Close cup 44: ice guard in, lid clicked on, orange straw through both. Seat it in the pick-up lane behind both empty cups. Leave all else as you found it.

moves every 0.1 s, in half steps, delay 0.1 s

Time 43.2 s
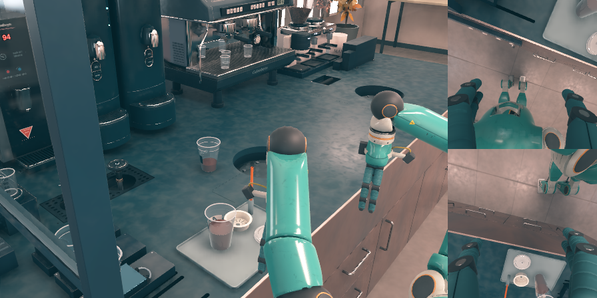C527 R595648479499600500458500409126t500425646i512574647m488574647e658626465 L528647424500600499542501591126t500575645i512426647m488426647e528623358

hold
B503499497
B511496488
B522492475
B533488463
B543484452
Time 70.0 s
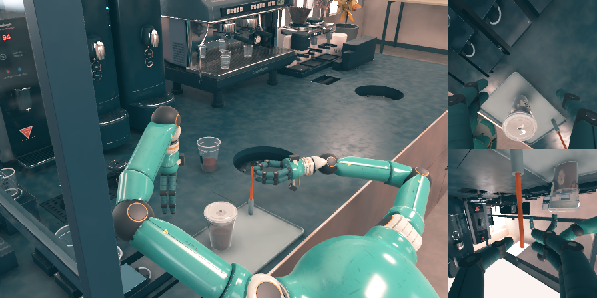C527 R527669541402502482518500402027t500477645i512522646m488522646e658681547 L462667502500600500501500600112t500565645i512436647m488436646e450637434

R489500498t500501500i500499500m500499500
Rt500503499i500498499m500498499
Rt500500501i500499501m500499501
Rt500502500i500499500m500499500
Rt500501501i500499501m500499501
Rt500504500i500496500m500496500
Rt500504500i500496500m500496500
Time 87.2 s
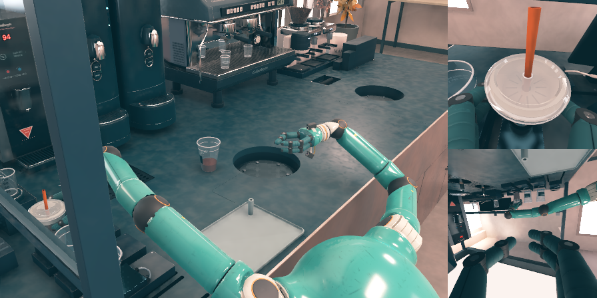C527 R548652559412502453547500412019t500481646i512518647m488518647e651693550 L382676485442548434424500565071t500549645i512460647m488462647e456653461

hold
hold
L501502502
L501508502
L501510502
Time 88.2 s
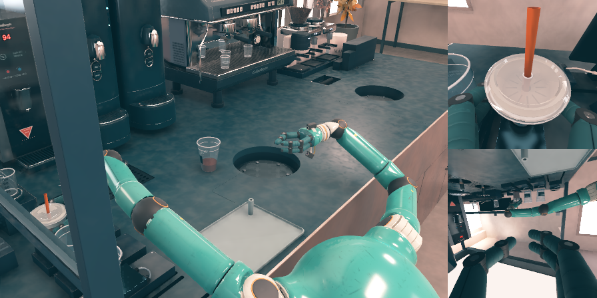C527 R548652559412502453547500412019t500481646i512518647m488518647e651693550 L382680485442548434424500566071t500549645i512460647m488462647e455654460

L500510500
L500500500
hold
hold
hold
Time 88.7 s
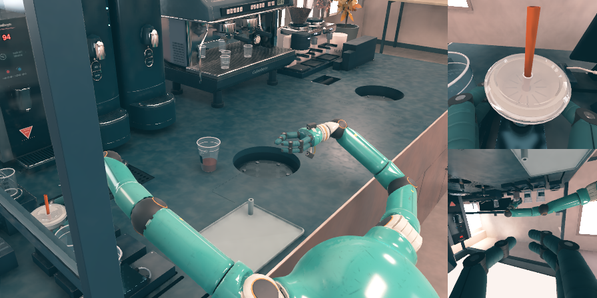C527 R548652559412502453547500412019t500481646i512518647m488518647e651693550 L382680485442548434424500565071t500549645i512460647m488462647e455654460

L500500500
hold
Li500509499m500509498
Lt500495500i500504499m500504499
Lt500501500i500499500m500499500
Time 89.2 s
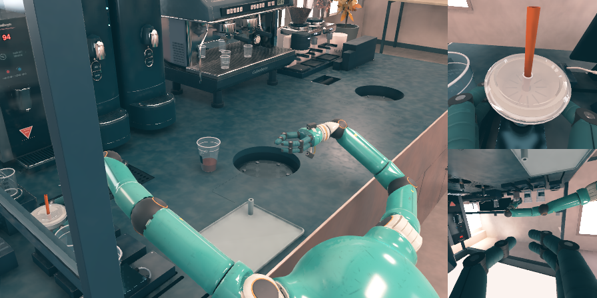C527 R548652559412502453547500412019t500481646i512518647m488518647e651693550 L382680485442548434424500565071t500549645i512460647m488462647e455654460

Lt500502500i500498500m500498500
Lt500503500i500497500m500497500
Lt500503500i500497500m500497500
Lt500507500i500489500m500488500
Lt500507500i500488500m500487500
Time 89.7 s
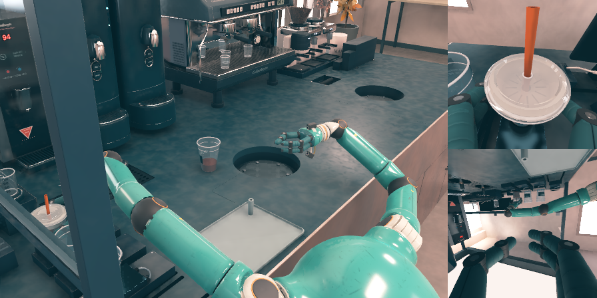C527 R548652559412502453547500412019t500481646i512518647m488518647e651693550 L382680485442548434424500565079t500553645i512456647m488458647e455654460

Lt500503500
Lt500499500
Lm500498500
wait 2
L508500511
L522500526
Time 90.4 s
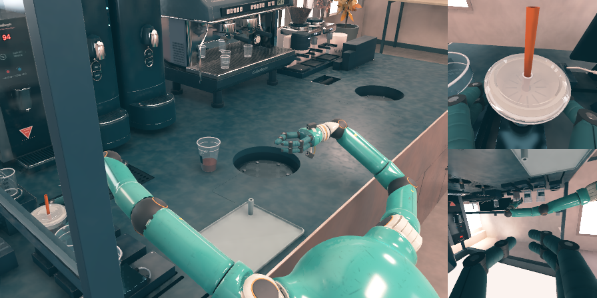C527 R548652559412502453547500412019t500481646i512518647m488518647e651693550 L382680485442548434424500565094t500556645i512445647m488445647e455654460

L539498543
L550496555
L557490565500506500500
L561482570500514500500
L560476565500520500500
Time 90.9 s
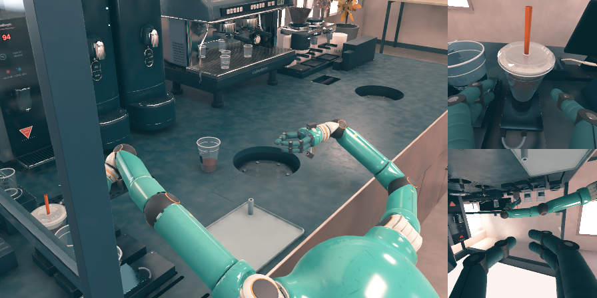C527 R548652559412502453547500412019t500481646i512518647m488518647e651693550 L392679497441548435426500567094t500556645i512445647m488445647e462656470

L555474559500520500500
L545476549500518500500
L535484538500514500500
L519490523500508500500
L507496510
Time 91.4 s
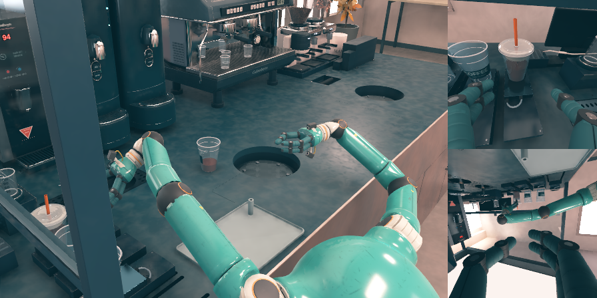C527 R548652559412502453547500412019t500481646i512518647m488518647e651693550 L405673512431548445438500578094t500556645i512445647m488445647e469651473

hold
hold
hold
hold
hold
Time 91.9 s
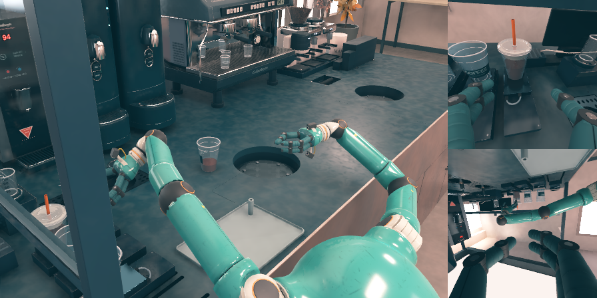C527 R548652559412502453547500412019t500481646i512518647m488518647e651693550 L406673514431548446439500579094t500556645i512445647m488445647e470651474

hold
hold
hold
hold
hold
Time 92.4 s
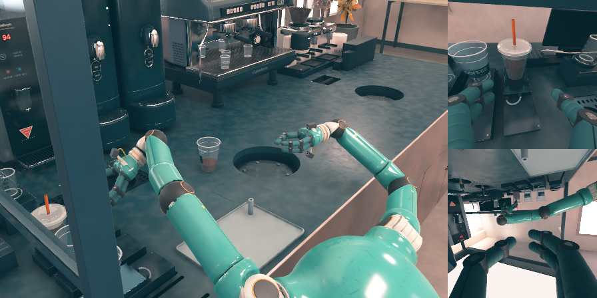C527 R548652559412502453547500412019t500481646i512518647m488518647e651693550 L406673513431548446439500579094t500556645i512445647m488445647e470651474

done
